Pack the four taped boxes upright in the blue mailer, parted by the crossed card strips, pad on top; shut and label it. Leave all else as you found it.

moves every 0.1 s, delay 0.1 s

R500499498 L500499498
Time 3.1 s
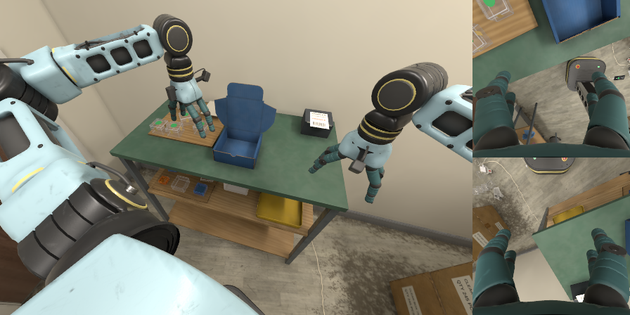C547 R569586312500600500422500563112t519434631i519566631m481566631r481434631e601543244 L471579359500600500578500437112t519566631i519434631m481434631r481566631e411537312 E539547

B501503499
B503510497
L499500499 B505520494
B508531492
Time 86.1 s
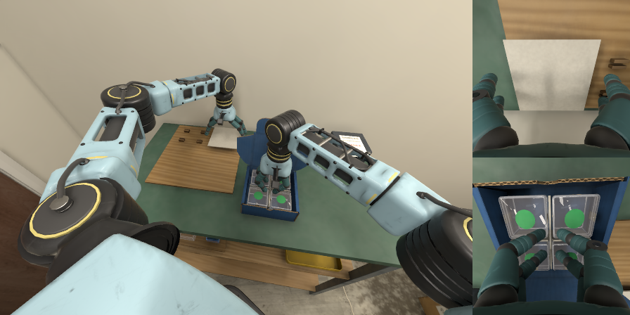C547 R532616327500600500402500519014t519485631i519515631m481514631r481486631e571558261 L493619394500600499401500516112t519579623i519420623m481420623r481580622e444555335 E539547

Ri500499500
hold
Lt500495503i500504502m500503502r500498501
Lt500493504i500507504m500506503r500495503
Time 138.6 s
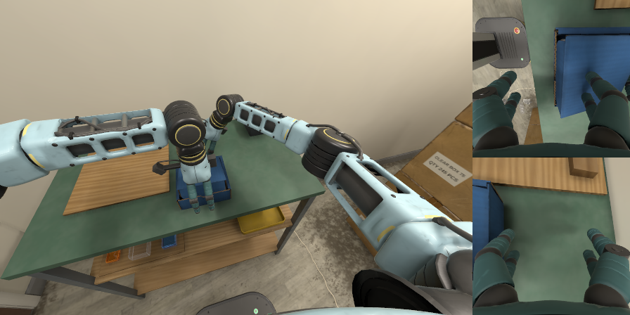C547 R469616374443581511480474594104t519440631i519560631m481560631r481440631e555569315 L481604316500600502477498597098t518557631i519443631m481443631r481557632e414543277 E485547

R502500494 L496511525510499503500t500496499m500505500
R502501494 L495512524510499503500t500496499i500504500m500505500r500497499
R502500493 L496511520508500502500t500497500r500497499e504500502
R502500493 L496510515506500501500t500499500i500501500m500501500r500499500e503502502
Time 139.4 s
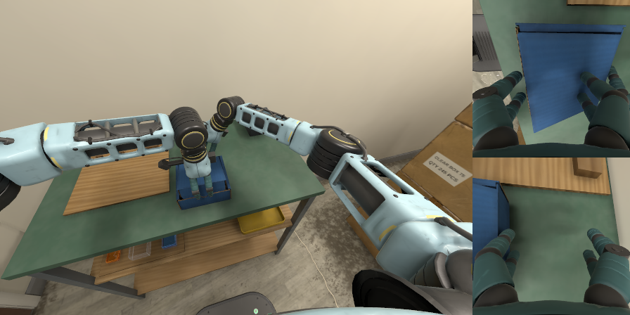C547 R469616372443581511480474594104t519440631i519560631m481560631r481440631e558570315 L478610328497599513476487596078t519547631i519453631m481453631r481548631e417545279 E485547

Lt500489500i500516500m500515500r500485500
L499501501500500500500t500480499i500529497m500529497r500471498
L500502502i500529497
L500502500500500500500i500520497m500519497r500479498
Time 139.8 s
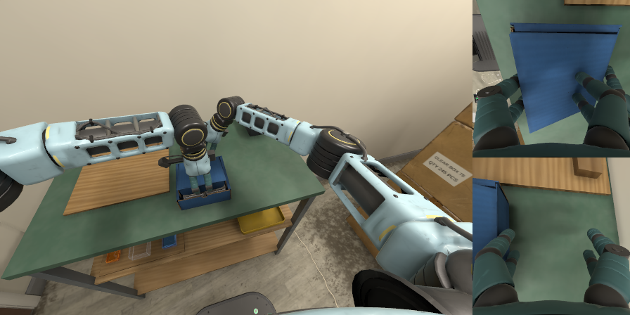C547 R469616372443581511480474594104t519440631i519560631m481560631r481440631e558570315 L478610329497599513476486596058t519539631i519465631m481465631r481540631e417545279 E485547

L500502500501500500500t500491500i500509499m500508499r500486499
L500501499503500501500t500494500i500503500m500502500r500491500
L500500499505500501500t500497500i500500501m500499500r500495500
L500498498505500501500t500499500i500498500m500498500r500498500
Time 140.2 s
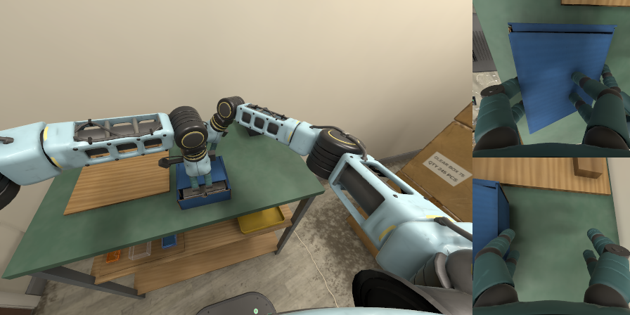C547 R469616372443581511480474594104t519440631i519560631m481560631r481440631e558570315 L478610330496598518477482595052t519536631i519468631m481468631r481536631e417544279 E485547

L500495498501500500500t500501500i500498500m500497500r500500499
L500492499496500500500i500498500m500497500r500501500
L500491500493500499500t500501500i500499500r500502500
L499491501492500498500t500501500i500499500m500499500
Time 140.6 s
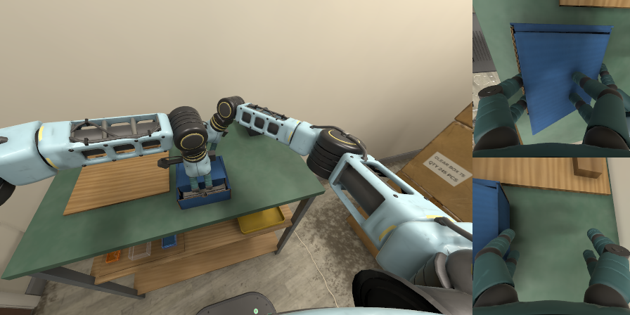C547 R469616372443581511480474594104t519440631i519560631m481560631r481441631e558570315 L478608329496598517477482596058t519537631i519463631m481463631r481537631e417543278 E485547

L500494500494500498500m500499500r500502500
Lt500501500
L500499499
Rr500499499 Li500501500r500501500
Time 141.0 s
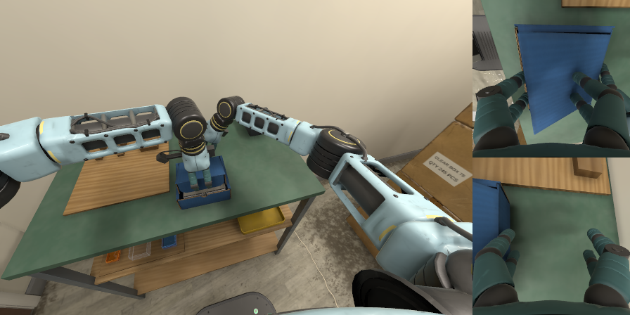C547 R469616372443581511480474594104t519440631i519560631m481560631r481441631e558570315 L478606329497599512476488596060t519538631i519461631m481461631r481539631e417543278 E485547

hold
Li500501500r500501500
Rr500498499 Lt500502500i500499500m500499500r500502500
Rr500497499 L500501500499500500500t500507501i500495501m500494501r500506501
L499502501498500500500t500512500i500490500m500489500r500511500
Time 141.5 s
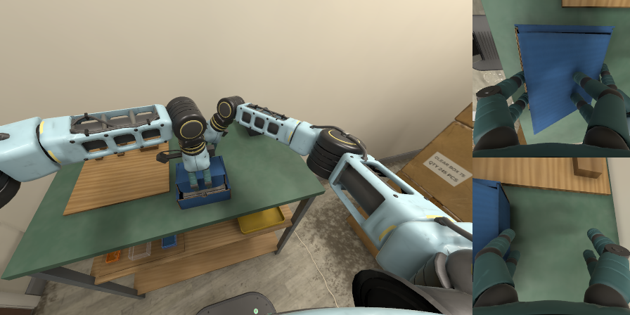C547 R469616372443581511480474594104t519440631i519560631m481560631r481442631e558570315 L478606329497599512476488596063t519539631i519460631m481460631r481540631e417543279 E485547

L499503502497500499500t500512500i500489500m500489500r500511500
Rr500497499 L499503502i500491500m500491500
L499503502497500499500t500503500i500494500m500494500
Rr500497500 L499503502
